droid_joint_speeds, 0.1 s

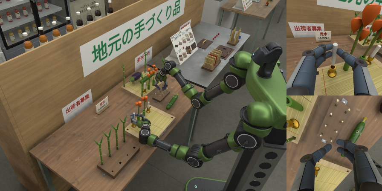R joints 38 28 93 22 -94 137, 539 -554 132, -9 -9 -99, -98 -16 11, 12, tips 0 -15 145, 12 14 146, -12 14 146. L joints -22 27 62 83 -64 7, 694 -189 140, 69 -70 -14, -71 -70 -1, 7, tips 0 13 145, 12 -11 147, -12 -11 147. Torso joints 593. Base. Camera 465 1050 1372, 10 -76 -64, -99 -16 3

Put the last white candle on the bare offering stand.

[0.00, 0.00, 0.00, 0.00, 0.00, 0.00, 0.90, 0.000, 0.000, 0.000, 0.000, 0.000, 0.000, 0.000, 0.000, 0.000, -0.01, 0.04, -0.25, 0.10, 0.03, -0.23, 1.00, 0.000, 0.000, 0.000, 0.000, 0.000, 0.000, 0.000, 0.000, 0.000, 0.000, 0.000, 0.000, 0.00]
